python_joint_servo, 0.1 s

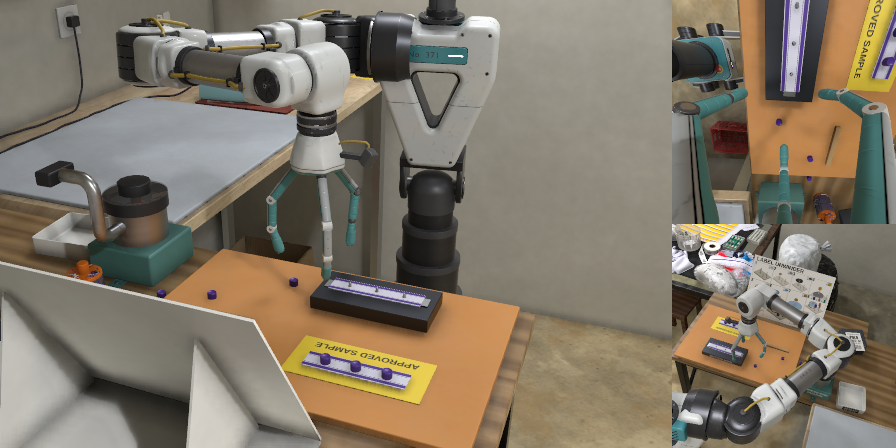R joints 100 47 -90 109 -85 93 -82, 466 -135 86, 0 0 -100, 82 -58 0, 119, tips 0 -67 199, 56 32 199, -56 33 199. Torso joints 302. Camera 1480 133 628, -88 -21 -42, -23 97 0
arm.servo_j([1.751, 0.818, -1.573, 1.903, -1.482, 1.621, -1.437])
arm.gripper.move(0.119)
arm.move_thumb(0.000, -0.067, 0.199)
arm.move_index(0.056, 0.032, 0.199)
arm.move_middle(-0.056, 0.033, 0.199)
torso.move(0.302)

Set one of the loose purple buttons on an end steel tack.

arm.servo_j([1.744, 0.899, -1.571, 1.944, -1.488, 1.624, -1.477])
arm.gripper.move(0.097)
arm.move_thumb(0.000, -0.054, 0.199)
arm.move_index(0.046, 0.026, 0.199)
arm.move_middle(-0.045, 0.027, 0.199)
